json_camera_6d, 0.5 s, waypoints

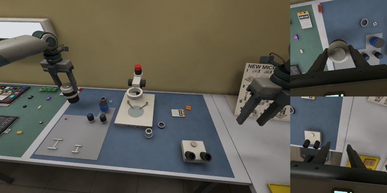R 377 87 458, 0 76 66, 100 6 -7, 60. L -426 -43 714, -1 75 66, 100 6 -6, 71. Base. Camera 580, 0 -75 -66
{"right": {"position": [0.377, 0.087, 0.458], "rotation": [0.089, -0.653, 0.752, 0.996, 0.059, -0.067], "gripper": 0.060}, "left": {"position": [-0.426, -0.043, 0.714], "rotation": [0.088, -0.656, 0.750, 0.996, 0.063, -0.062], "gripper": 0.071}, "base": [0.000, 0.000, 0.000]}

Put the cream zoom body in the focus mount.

{"right": {"position": [0.378, 0.087, 0.458], "rotation": [0.089, -0.653, 0.752, 0.996, 0.060, -0.066], "gripper": 0.060}, "left": {"position": [-0.252, -0.105, 0.622], "rotation": [0.100, -0.654, 0.750, 0.995, 0.067, -0.074], "gripper": 0.061}, "base": [0.000, 0.000, 0.000]}
